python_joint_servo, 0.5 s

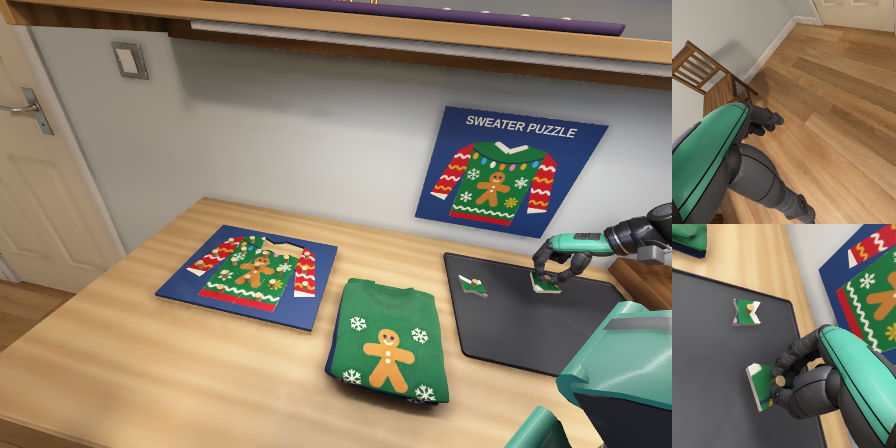R joints 95 113 -102 61 136 -64 -77, 234 -741 81, 1 0 -100, 98 20 1, 6, tips 15 36 124, 24 57 125, 6 56 125, -10 41 63, -21 40 56. L joints -16 36 65 132 54 -99 8, 300 520 167, 1 -1 -100, -91 -41 0, 96, tips 15 12 123, 21 -106 124, 4 -106 125, -13 -107 122, -28 -104 102. Torso joints 225. Base. Head -34 27. Camera 141 -52 495, 66 -50 -56, -55 -83 8
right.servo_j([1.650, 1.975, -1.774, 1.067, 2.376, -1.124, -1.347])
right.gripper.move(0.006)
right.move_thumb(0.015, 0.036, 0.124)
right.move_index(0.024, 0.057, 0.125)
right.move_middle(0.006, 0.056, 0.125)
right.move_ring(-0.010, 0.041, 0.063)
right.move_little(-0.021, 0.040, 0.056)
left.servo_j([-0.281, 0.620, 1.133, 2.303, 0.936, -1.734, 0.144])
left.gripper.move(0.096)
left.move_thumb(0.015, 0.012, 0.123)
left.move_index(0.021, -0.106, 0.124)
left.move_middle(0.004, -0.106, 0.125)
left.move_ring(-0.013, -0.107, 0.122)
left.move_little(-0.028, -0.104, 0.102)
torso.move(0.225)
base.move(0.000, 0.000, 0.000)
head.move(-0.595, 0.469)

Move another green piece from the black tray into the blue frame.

right.servo_j([1.257, 2.084, -1.448, 1.718, 1.946, -0.631, -0.311])
right.gripper.move(0.000)
right.move_thumb(0.015, 0.039, 0.123)
right.move_index(0.023, 0.054, 0.124)
right.move_middle(0.006, 0.054, 0.124)
right.move_ring(-0.010, 0.041, 0.062)
